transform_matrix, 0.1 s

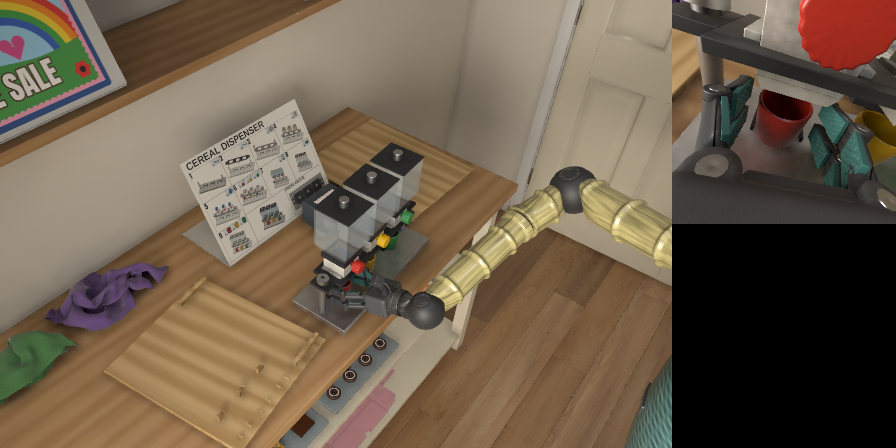R 871 -106 57, 96 -6 -27, -6 -100 -1, 73. Base. Camera 353 822 1229, 38 -64 -67, -84 -53 3
matrix: 0.272 -0.061 0.960 0.871 -0.022 -0.998 -0.058 -0.106 0.962 -0.005 -0.272 0.057; gripper: 0.073
base: 0.000 0.000 0.000

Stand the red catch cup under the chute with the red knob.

matrix: 0.271 -0.061 0.961 0.869 -0.021 -0.998 -0.058 -0.107 0.962 -0.004 -0.272 0.058
